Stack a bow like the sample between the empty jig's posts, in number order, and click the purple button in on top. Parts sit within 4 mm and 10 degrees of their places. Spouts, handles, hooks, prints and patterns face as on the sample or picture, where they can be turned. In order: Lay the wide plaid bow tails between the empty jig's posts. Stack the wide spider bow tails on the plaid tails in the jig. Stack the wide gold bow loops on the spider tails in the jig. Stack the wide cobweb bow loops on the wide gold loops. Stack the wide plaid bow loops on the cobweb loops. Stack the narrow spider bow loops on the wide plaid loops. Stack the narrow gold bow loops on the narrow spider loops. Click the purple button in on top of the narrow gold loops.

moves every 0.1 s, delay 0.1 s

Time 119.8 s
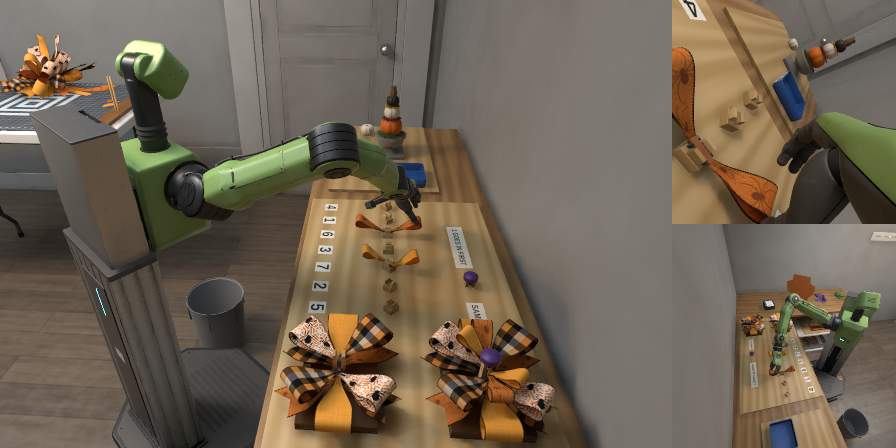C533 R553672535550586507502491600056t515511624i524582625m506583625r490540566e498587461

R500514501495503500500
hold
R500502500
hold
hold
R500499501
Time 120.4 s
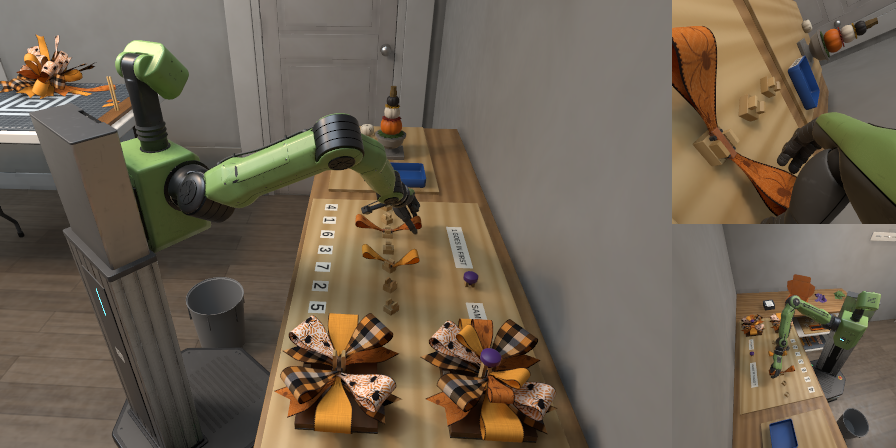C533 R553677535550587500505497600056t515511624i524582625m506583625r490540566e499587466

Rt500504500i500496500m500496500
Rt500505500i500495500m500495500
Rt500505500i500495500m500495500
Rt500504500i500495500m500495500
Rt500504500i500495500m500495500
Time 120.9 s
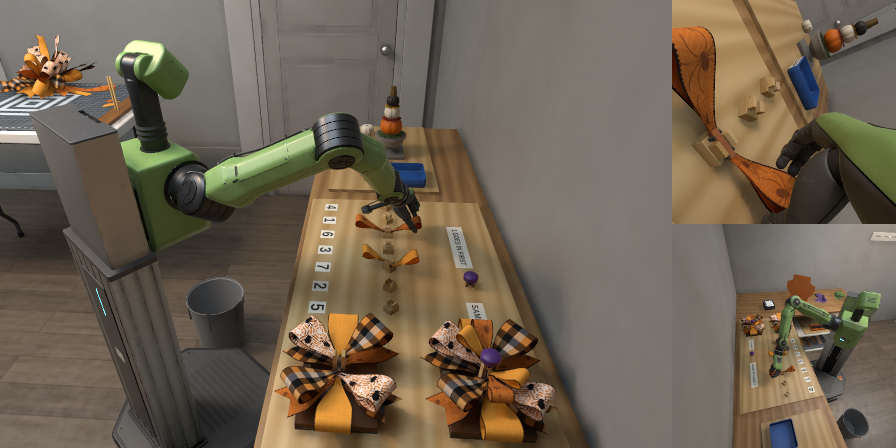C533 R553677535550587500505497600046t515516624i524577625m506577625r490540566e499586466

Rt500504500i500495500m500495500
Rt500504500i500495500m500495500
Rt500504500i500496500m500495500
Rt500504500i500496500m500495500
Rt500504500i500496500m500495500
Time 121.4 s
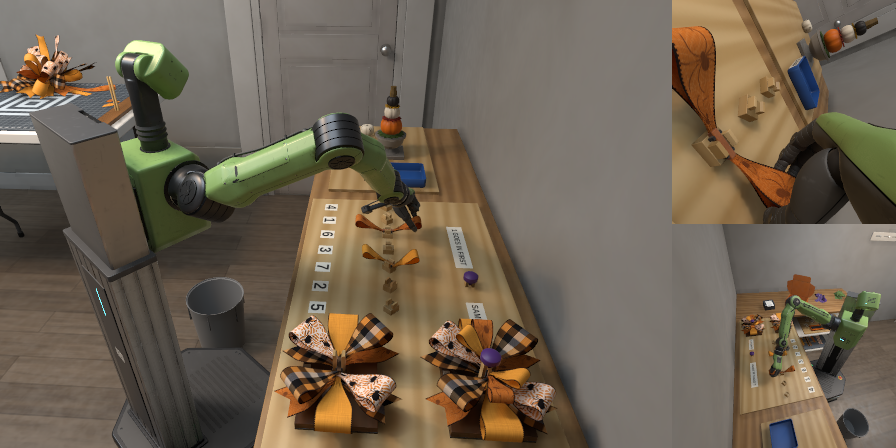C533 R553677535550587500505497600032t515522624i524569625m506569625r490540566e499587466

Rt500504500i500496500m500495500
Rt500499500i499500500m500495500
Rt500499500i500501500m500495500
Rt500504499i500498499m500499499
Rt501510498i500496499m500499499r500500498
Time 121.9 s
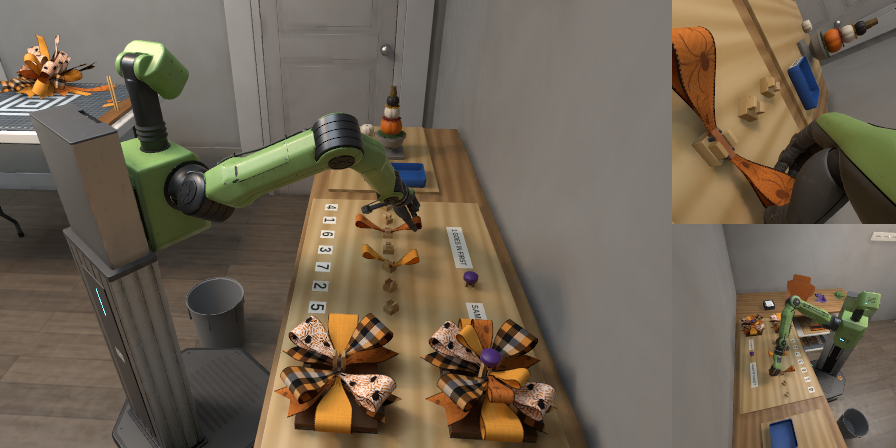C533 R553677535550587500505497600029t515522624i524568625m506563626r490540566e499587466

Rt501514497i499494499m500498498r500500497
Ri499494499m500496498
Rt501510498r500500497
Rr500500497
Ri499493499
Rr500500497
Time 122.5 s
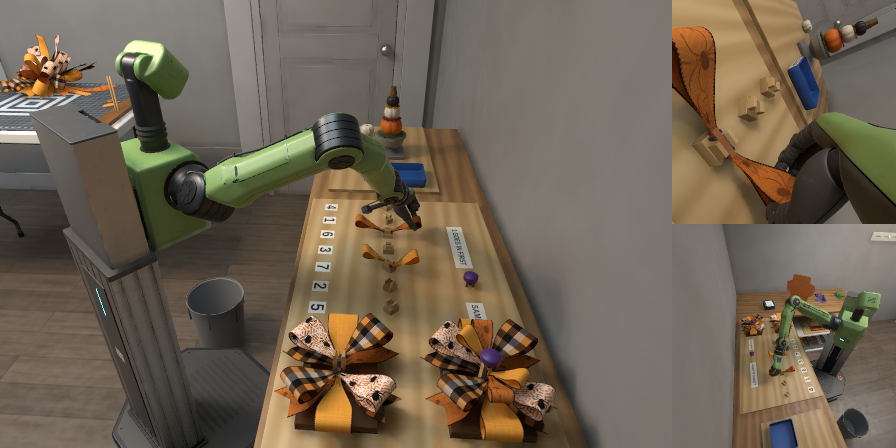C533 R553677535550587500505497600025t515526624i524568625m507564625r490540561e499587466

hold
R500498500r500501497
R500495500e500494501
R500490500e500489502
R500486500r500501498e500485502
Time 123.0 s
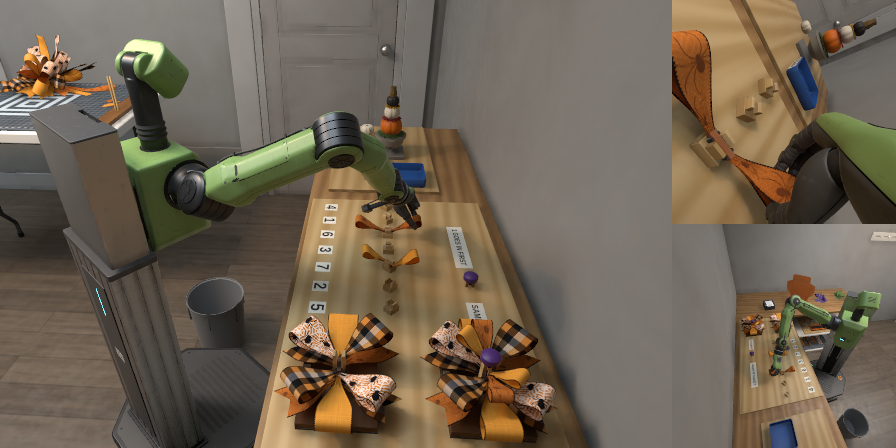C533 R553675535550587500505497600025t515526624i524567626m507563624r490541558e499584466

R501482500e500482500
R501479500e500480500
R500476500m499497499r500502499e499478498
R499472500e499477497
R499472500e499476497
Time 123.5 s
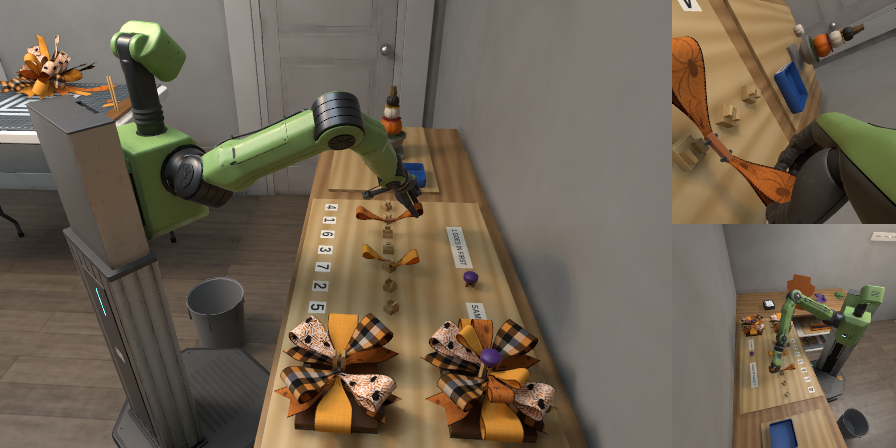C533 R553664536550586501505496600025t515526624i523567626m506563624r490543555e499574466

R499474499e500476499
R499475499e500477499
R499476499e500477500
R499476499e500477501
R499475499e500477500
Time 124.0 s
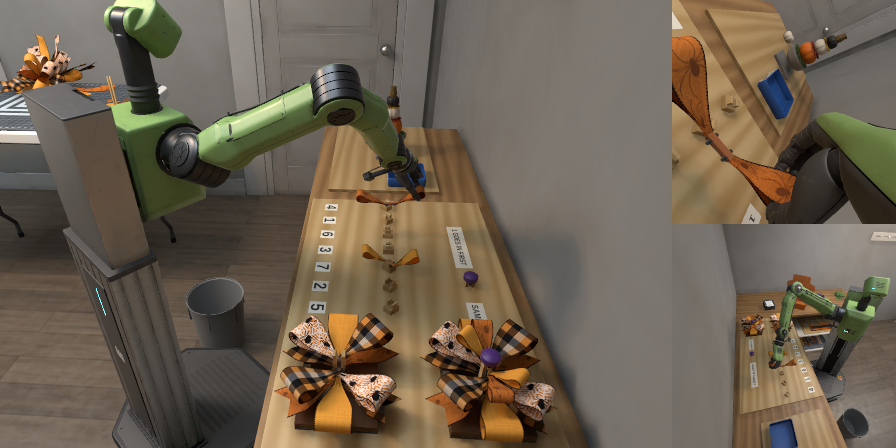C533 R553651535550586501505496600025t515526624i523568626m506563624r490544555e498561465

R500475500e500476500
R500475499e500476500
R499475499e500477500
R499475499i499493498m500498500e500477500
R499476499e500477501
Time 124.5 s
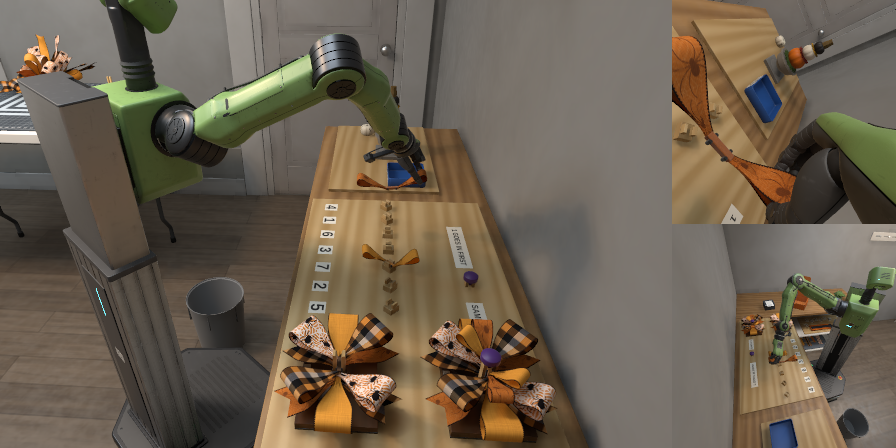C533 R553638535550586501505496600025t515526624i523567626m506563625r490544555e498549465

R499476499e500477501
R499476500e500476501
R499475500e500476501
R499476499e500477500
R500476499e500477500
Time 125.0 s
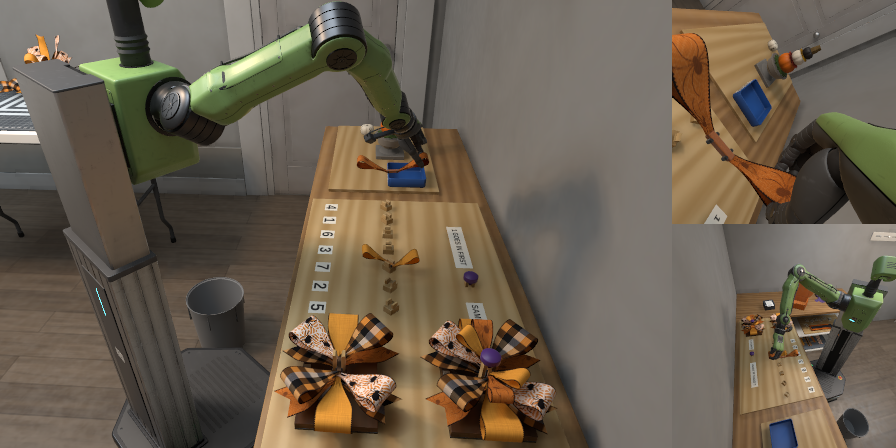C533 R553626536550586501505496600025t515526624i523567625m506563625r490544555e499536465

R500474499e500476500
R500475500e500476500
R499475500e500476500
R499475500e500476500
R499475499e500477500
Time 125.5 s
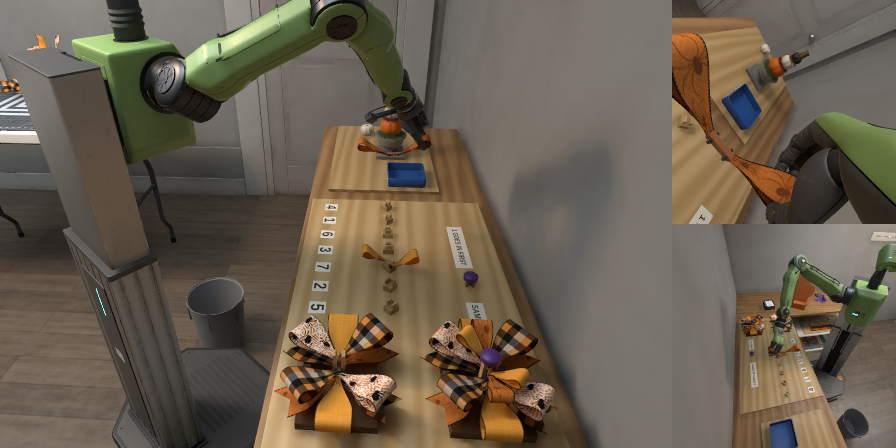C533 R553613536550586501505496600025t515526624i523567625m506563625r490544555e499524466

R499476499e500477500
R499475499e500476500
R500475500e500476501
R500476500e500476501
R499479500e501477502
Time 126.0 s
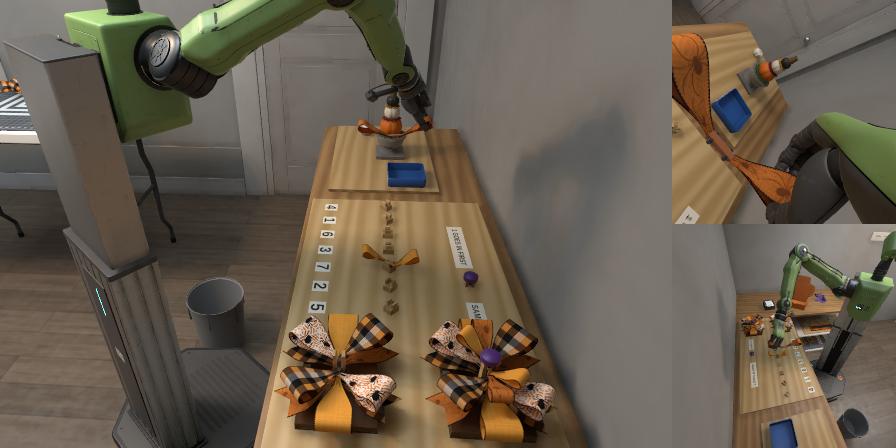C533 R553600535550586501505496600025t515526624i523567625m506563625r490544555e499511466

R499482499e501479502
R500486500e501484502
R500491500e500490501
R500495501e500495501
Re500498501
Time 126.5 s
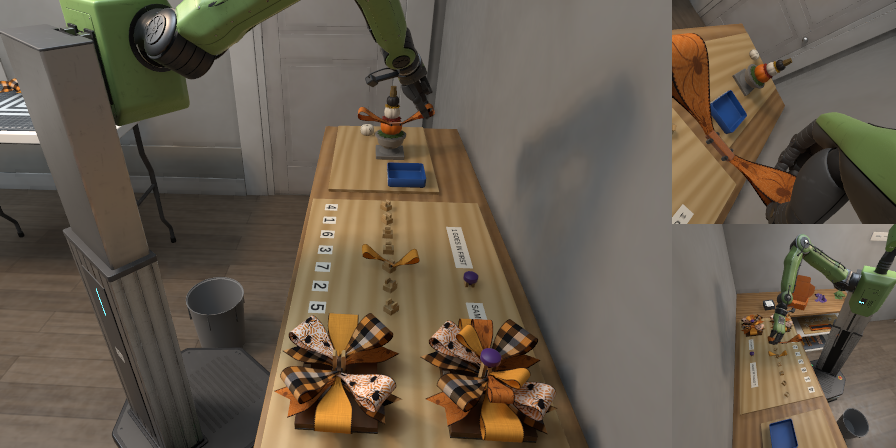C533 R553595535550587500505497600025t515526624i523567625m506563625r490544555e499504466

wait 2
R500499500
B500500493
B500500480
R500500499 B500500463
B500500449
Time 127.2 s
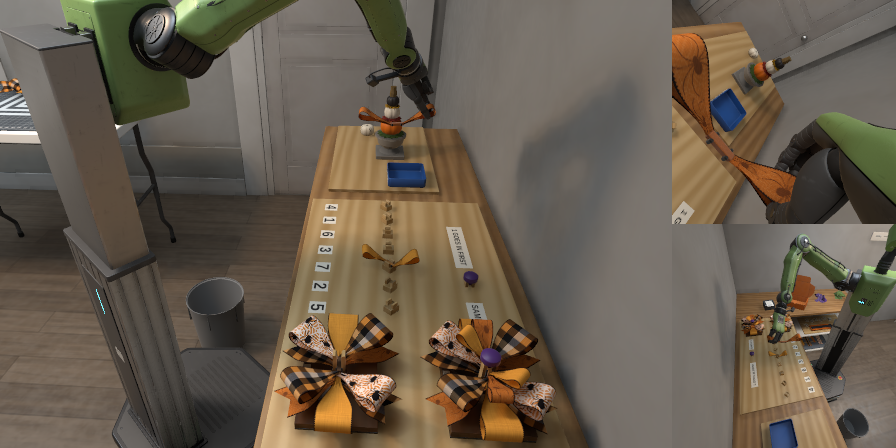C533 R555595527550586498510497599025t515526624i523567625m506563625r490544555e497504460

R500500497 B500500438
B500500430
B500500424
R500499500 B500500422
B500500423
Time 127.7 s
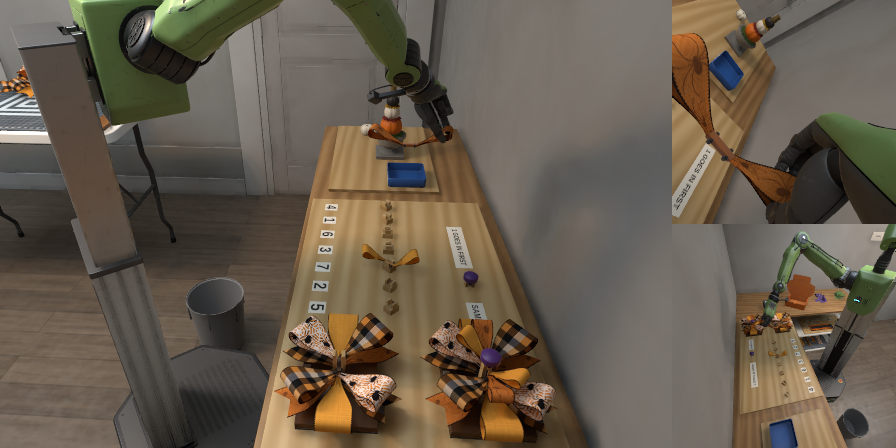C533 R556595488548587487532496595025t515526624i523567625m506563625r490544555e483505433

B500500428
B500500435
B500500446
R500499502 B500500458
B500500472
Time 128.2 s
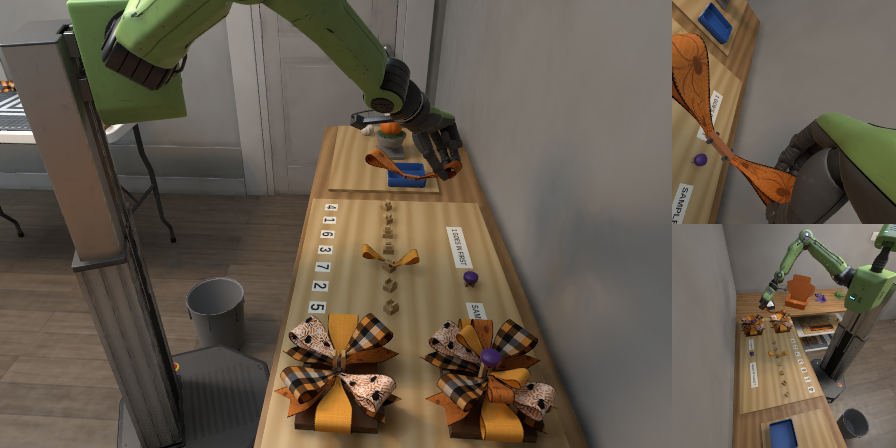C533 R548595446544587476554496584025t515526624i523567625m506563625r490544555e466505413

R501500503 B500500487
R501500503
hold
hold
hold
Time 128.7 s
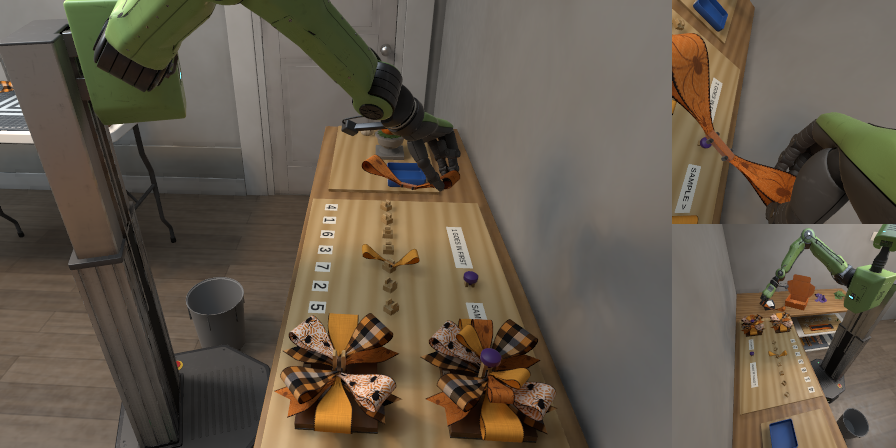C533 R547595443543587474556497583025t515526624i523567625m506563625r490544555e465504412

hold
R499502495500502497500
R498503489500505493500
R495505483501509490500
R493505479500511488500
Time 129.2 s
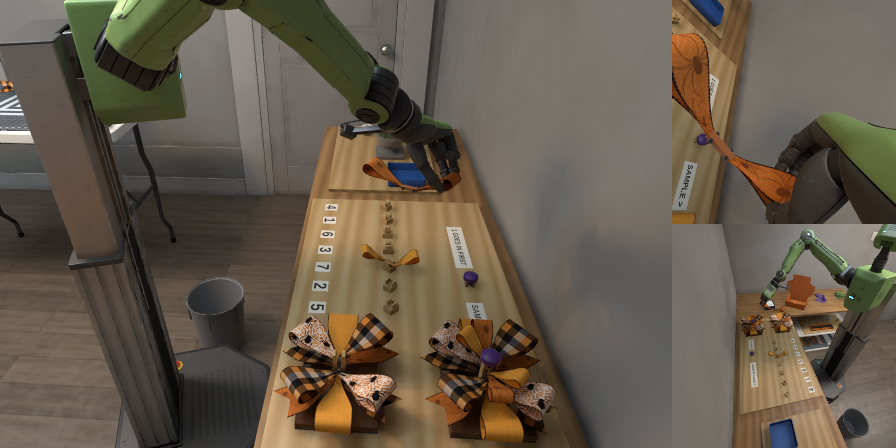C533 R547595440547584472559493580025t515526624i523567625m506563625r490544555e462508406

R490506477499513488500
R488506477498514488500
R485507478498516490500
R482507478498516491500
R479507477498517493500
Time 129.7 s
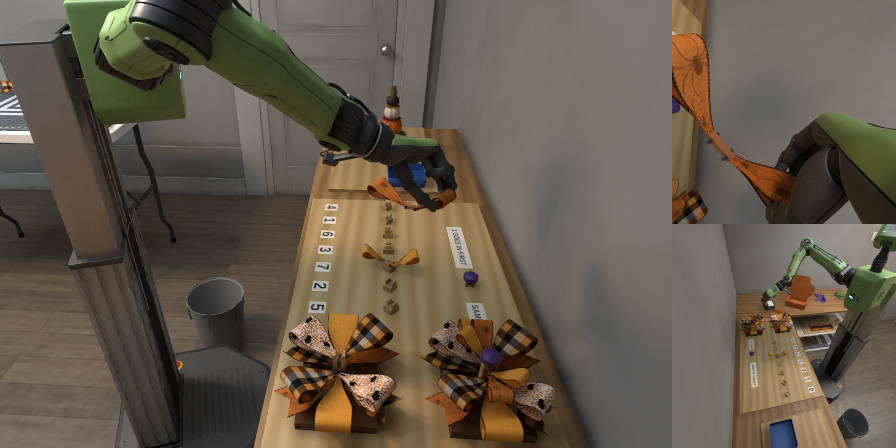C533 R541598428554573458575481563025t515526624i523567625m506563625r490544555e452524392

R476508477497518494500
R474508478497519496500
R473508479497519497500
R471510479497519499500
R470510478497519500500e484529492
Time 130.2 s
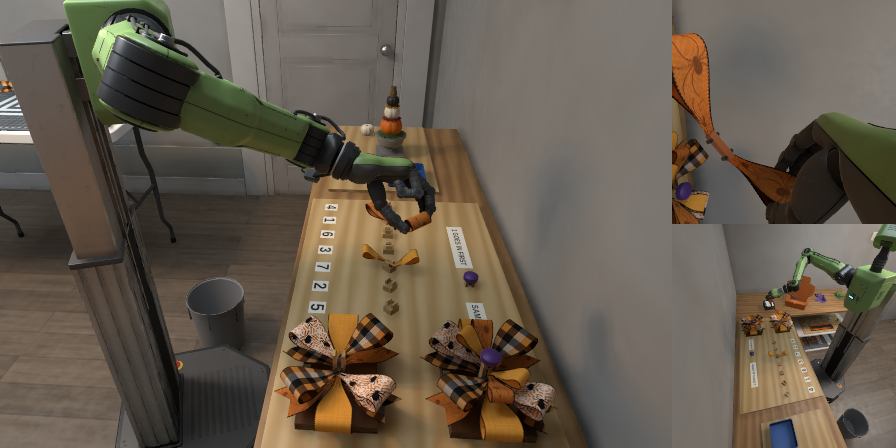C533 R527602416543566439589476538025t515526624i523567625m506563625r490544555e443539385

R469511479498518501500e475545491
R470511480498518502500e477542493
R469512479498518502500
R469514478498518502500
R469519477499518502500
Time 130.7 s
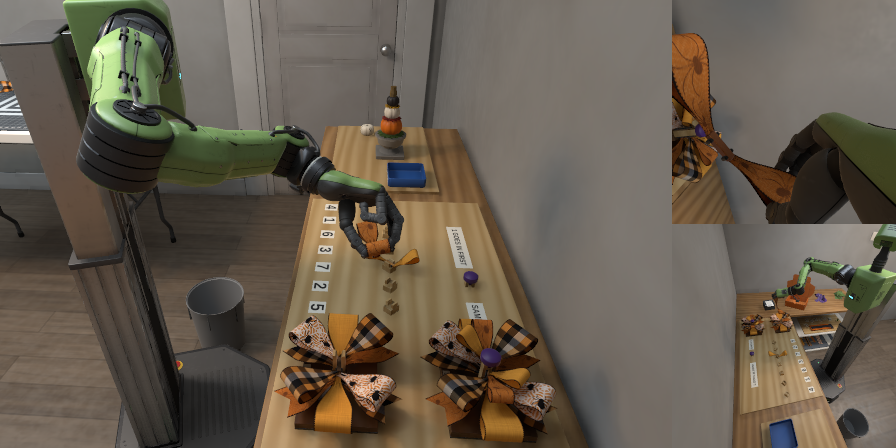C533 R511608404521565427597479508025t515526624i523567625m506563625r490544555e435554382

R470524474500518502500
R475533474503514502500
R481542477507508502500
R490547483510502503500
R497548488513498504500
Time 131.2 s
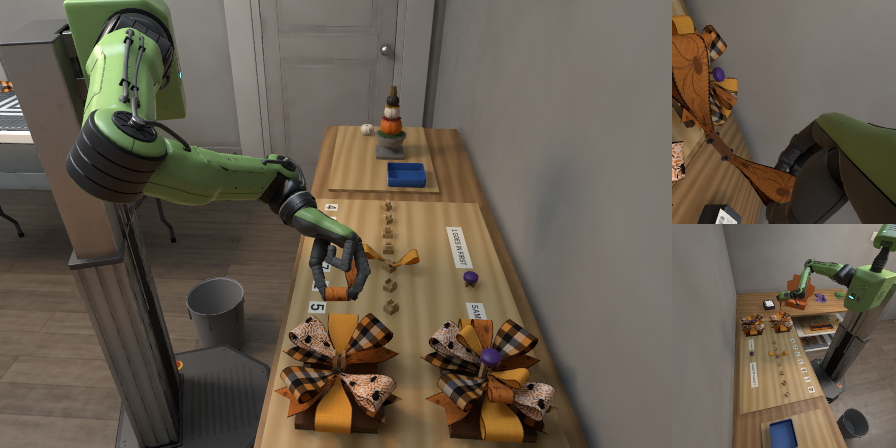C533 R497627391501571429598484485025t515526624i523567625m506563625r490544555e432555382

R500546491515495504500
R500543492515494503500
R501537493515494503500
R501534494514494503500
R502527496511495502500
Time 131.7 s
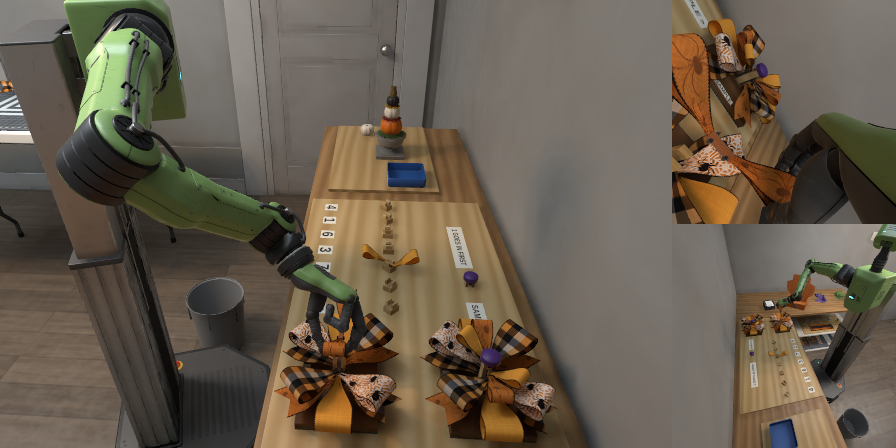C533 R498649388502586449599493491025t515526624i523567625m506563625r490544555e429557381

R501522498508496501500
R501514499505497500500
R501509500
hold
hold
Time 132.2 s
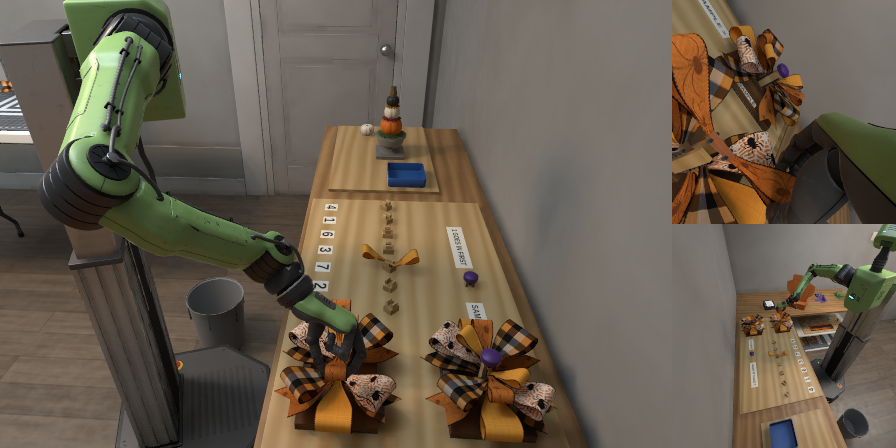C533 R498656387503590457600494495025t515526624i523567625m506563625r490544555e421567382

hold
R500500500
hold
hold
R499501500
R499501500499501500500
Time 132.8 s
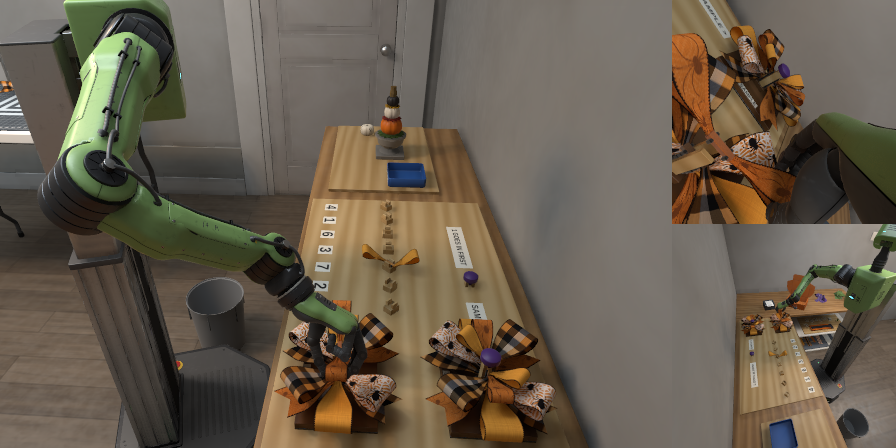C533 R498656387503590456600494495025t515526624i523567625m506563625r490544555e421567382

R499502500
R500503501
R500504500
R500505500
R500505501
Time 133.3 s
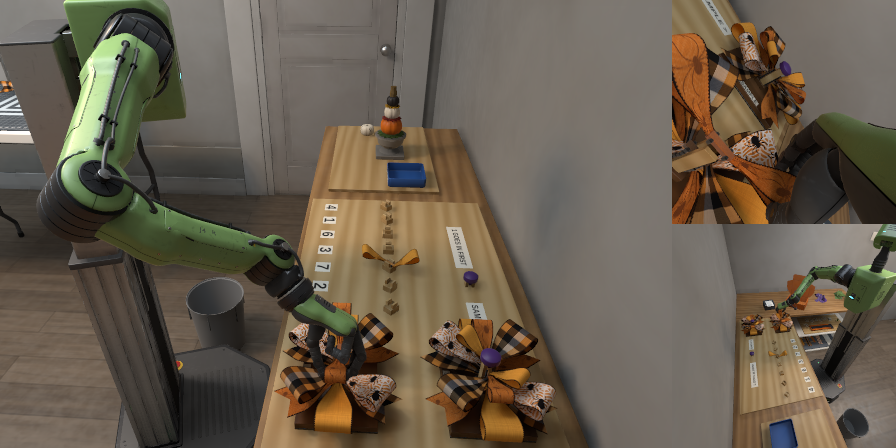C533 R497658387503590456600494494025t515526624i523567625m506563625r490544555e418572383

R500505502
R500504501
hold
hold
hold
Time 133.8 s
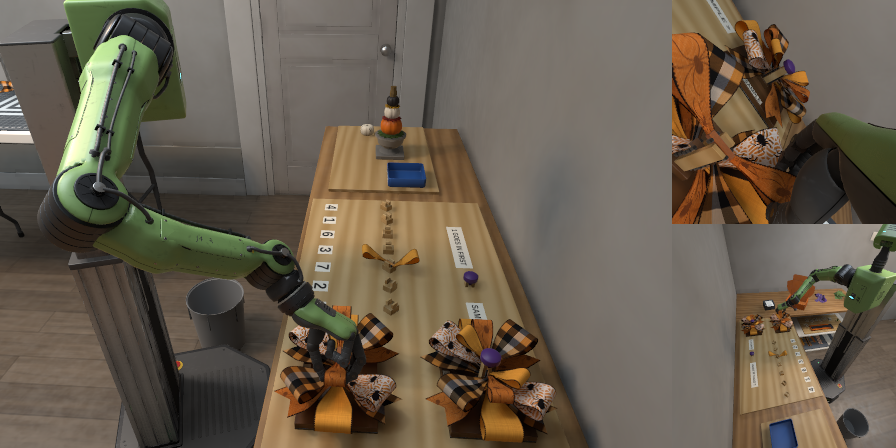C533 R498660387503590456600494494025t515526624i523567625m506563625r490544555e416576384

R500501500
R500506500e500505500
R500512500e501511499
R500513500e501512499
R500508500e501507499
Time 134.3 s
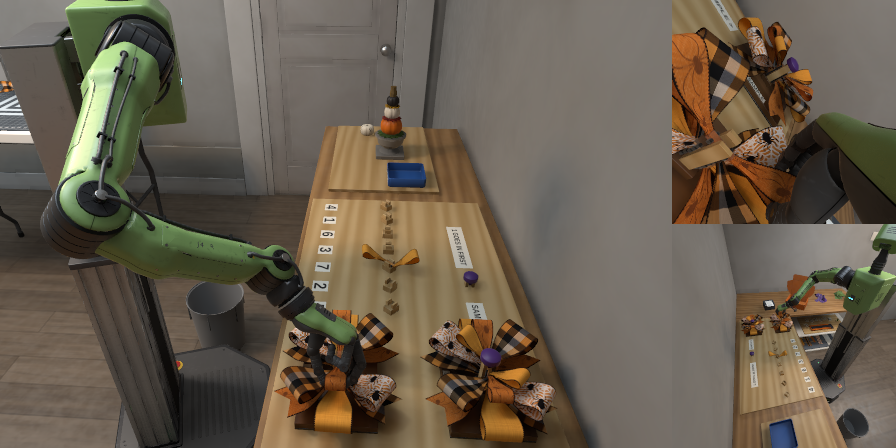C533 R498664387503590456600494494025t515526624i523567625m506563625r490544555e416579384

Re500502500
hold
hold
hold
Rt501508499i500493498m500499500
Rt500503500i500497500
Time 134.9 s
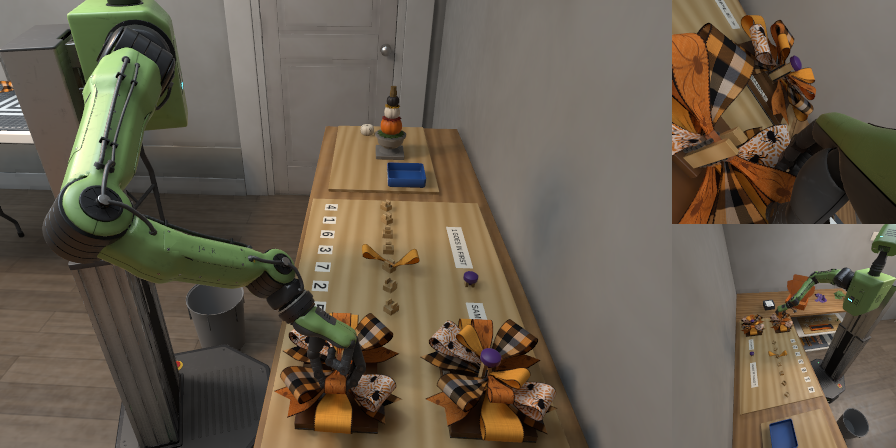C533 R498664387503590456600494494025t515526624i523567625m506563625r490544555e416580384

Rt500499500i500501500m500501500
Rt500499500i499502500m500502500
Rt500497500i500503500m500503500
Rt500496500i500504500m500504500
Rt500492500i500508500m500513500r500498503
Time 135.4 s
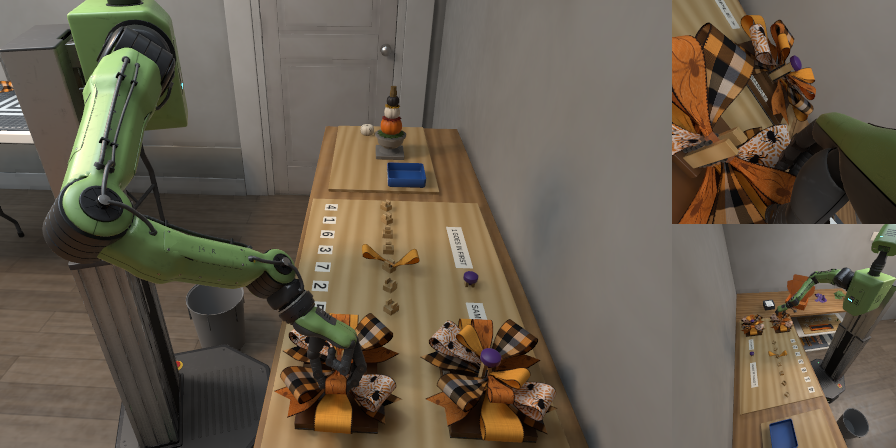C533 R498664387503590456600494494030t515523624i523570626m506566625r490544555e416580384

Rt500494500r500497506
Ri500504500m500508500r500498507
Rm500502500r500498506
Rr500499505
hold
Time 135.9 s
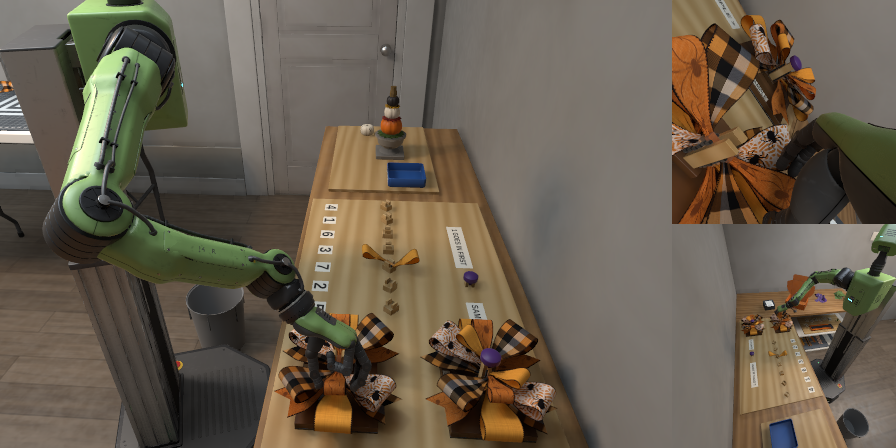C533 R498665387503590456600494494046t514517624i523577626m506578625r490540564e416580384

hold
hold
R500497501e499497500
R500489501e499490500
R500481500e500480500
R500475500e502473498
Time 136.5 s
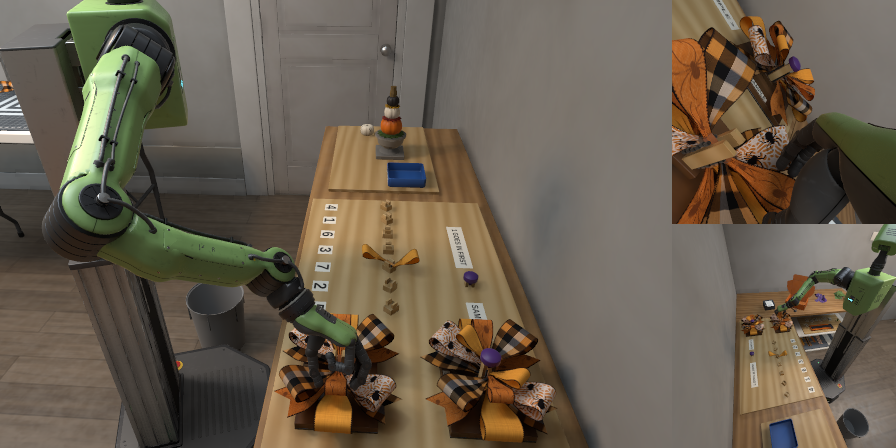C533 R498660387503590456600494494046t514516624i523577626m506578625r490540565e416576384

R499476500e502473498
R499480501e499480501
R500488500r500500501e495492503
R500495500
hold
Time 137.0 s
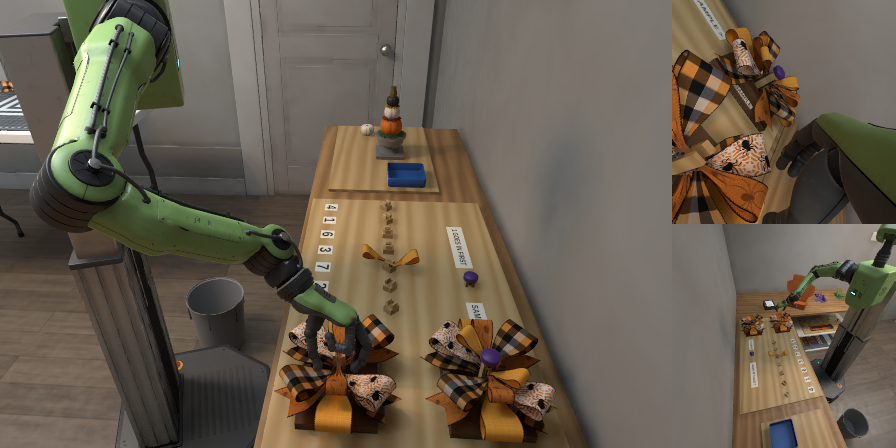C533 R498652387503590456600494494046t514516624i523577626m506578625r490540566e416568384

hold
hold
hold
B500500502
B500500510
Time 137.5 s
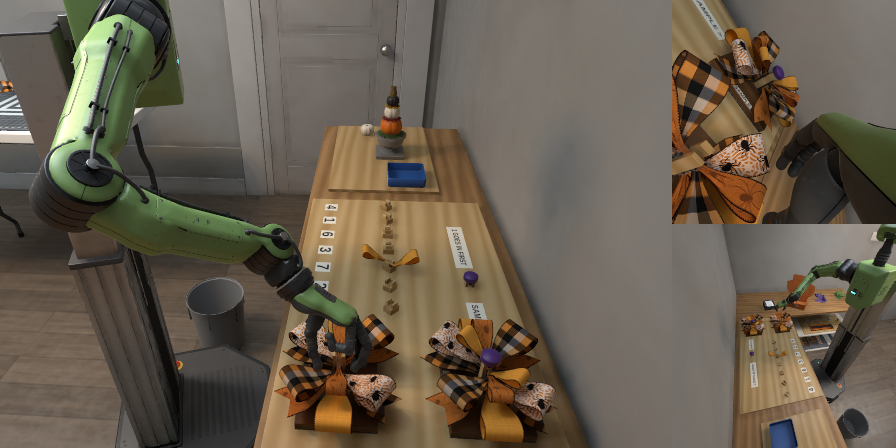C533 R498652387503590456600494494046t514516624i523577626m506578625r490540566e416567384

B500500522
R501500501 B500500535
B500500546
R501500502 B500500555
B500500563
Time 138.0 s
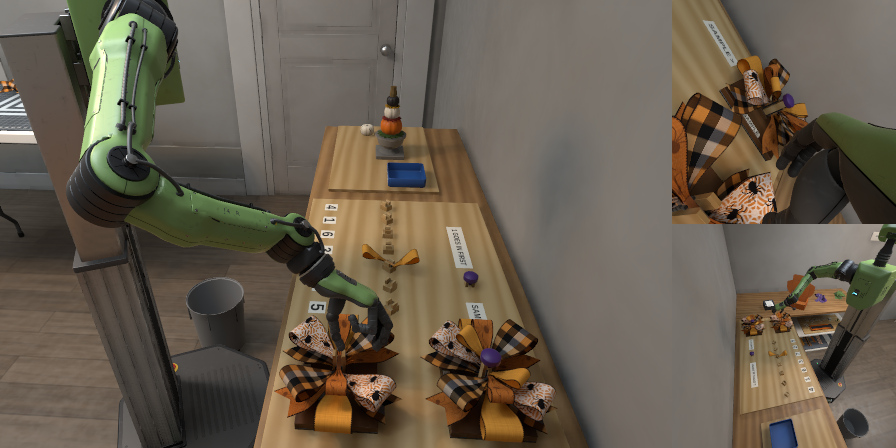C533 R514652406510590457599494510046t514516624i523577626m506578625r490540566e431568390

B500500570
R500500501 B500500576
B500500581
B500500583
R500499501500499500500 B500500583
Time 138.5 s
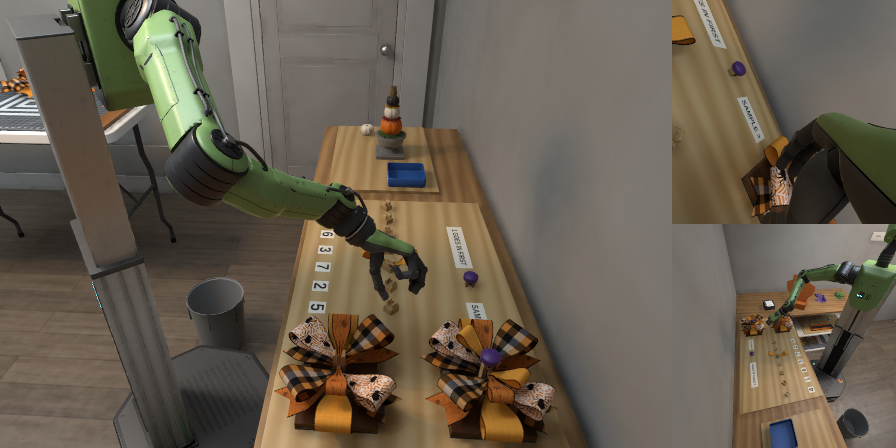C533 R535652446521590461593494537046t514516624i523577626m506578625r490540566e459569407

B500500582
B500500579
R499500500 B500500574
B500500567
B500500559
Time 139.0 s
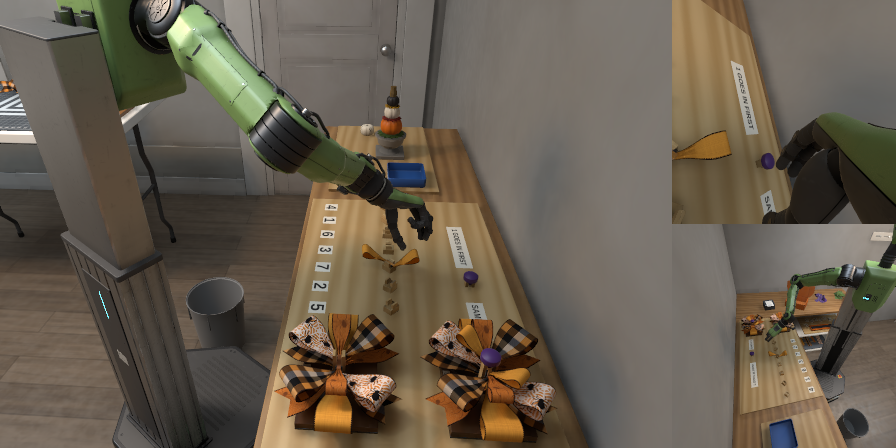C533 R543652485530590468581494559046t514516624i523577626m506578625r490540566e481568430

R500500499 B500500550
B500500539
B500500528
R500499499500501500500 B500500516
R500499498
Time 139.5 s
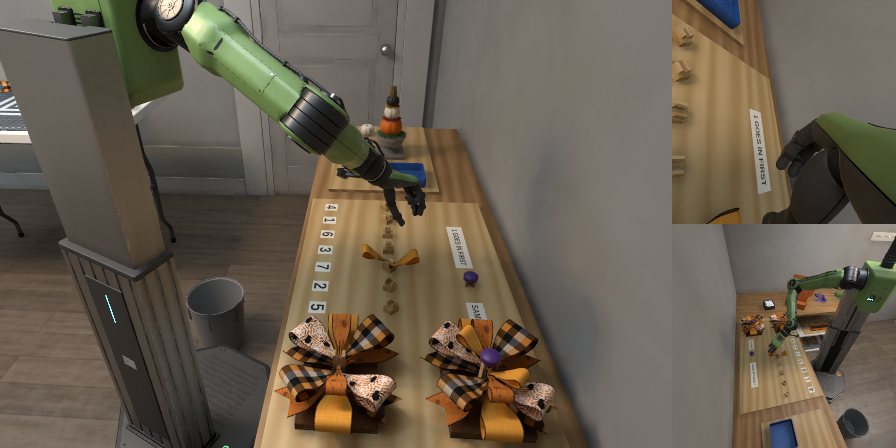C533 R544652505534590471573494568046t514516624i523577626m506578625r490540566e490568444

hold
hold
hold
hold
R502500499499496500500t501497500i500503500m500502500
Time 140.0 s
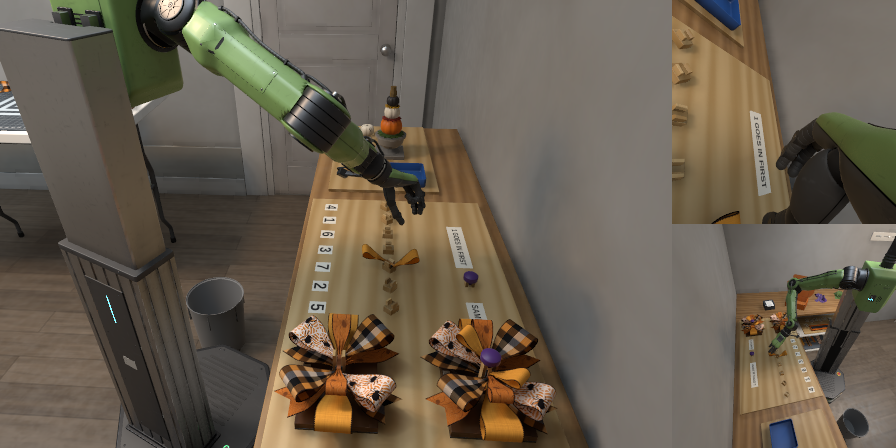C533 R544652505534590471573494568046t514516624i523577626m506578625r490540566e490567444

R503501497498492501500t501494500i500506500m500505500
R505503494496489501500
R506504494496486502500t500497500
R506504495496483503500
R505505496496482503500
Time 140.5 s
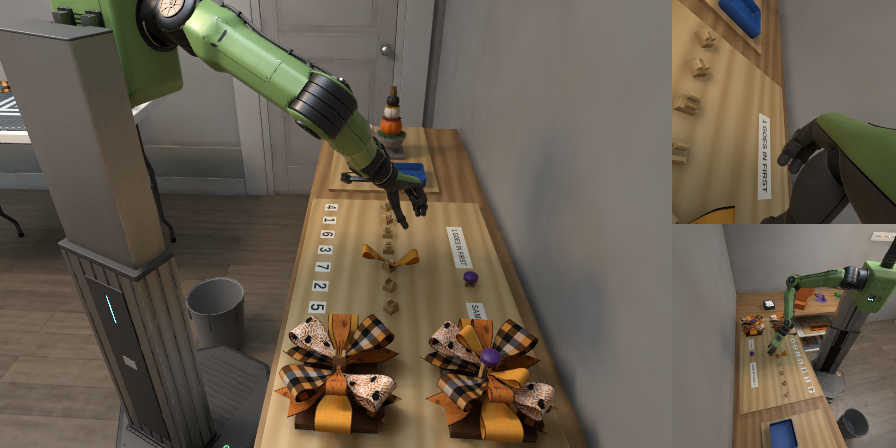C533 R547653503537589474557500582057t515511624i523583626m506582625r490540566e494560445

R504506495497482503500
R503505495498482504500
R503504495499482504500
R502504494500482504500
R501503494502482504500
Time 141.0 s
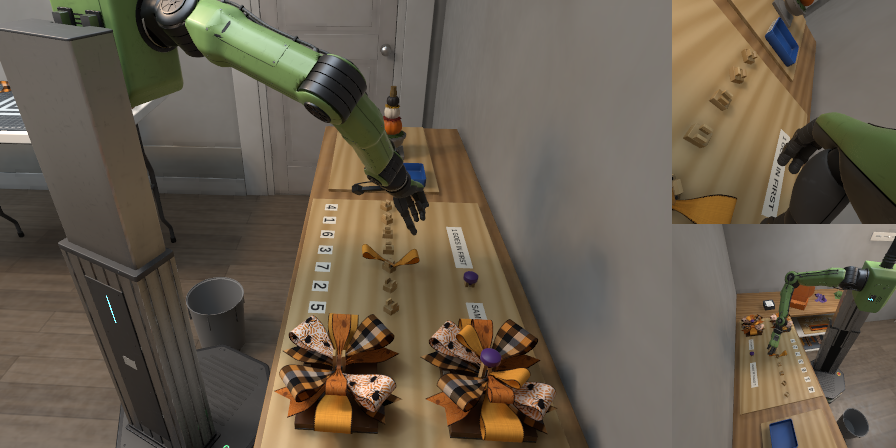C533 R549656500539591485524506597057t515511624i523583626m506582625r490540566e497555446

R500502493503482503500
R500501492504482502500
R499501491505482501500
R497501490507482499500
R496503490507484497500
